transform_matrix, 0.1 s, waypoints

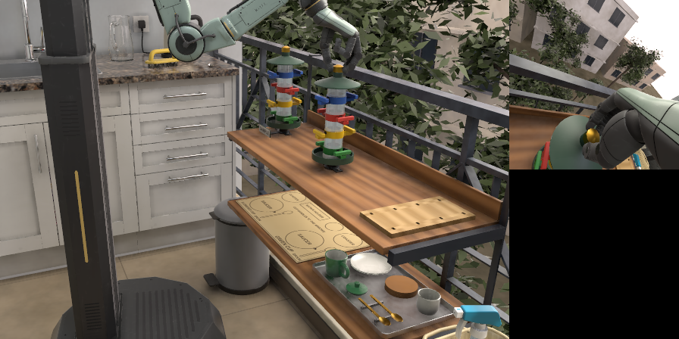R 615 -78 308, 0 1 -100, 95 -31 0, 21, tips 19 35 149, 31 75 150, 8 76 150, -14 51 68. Base. Camera 77 -1511 570, 19 91 -36, 98 -20 1
matrix: 0.309 0.951 -0.003 0.615 0.951 -0.309 0.008 -0.078 0.007 -0.005 -1.000 0.308; gripper: 0.021; thumb: 0.019 0.035 0.149; index: 0.031 0.075 0.150; middle: 0.008 0.076 0.150; ring: -0.014 0.051 0.068
base: 0.000 0.000 0.000

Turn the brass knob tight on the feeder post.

matrix: 0.702 0.712 -0.001 0.615 0.712 -0.702 -0.003 -0.078 -0.003 0.002 -1.000 0.309; gripper: 0.007; thumb: 0.020 0.038 0.148; index: 0.030 0.072 0.149; middle: 0.008 0.074 0.149; ring: -0.014 0.050 0.070
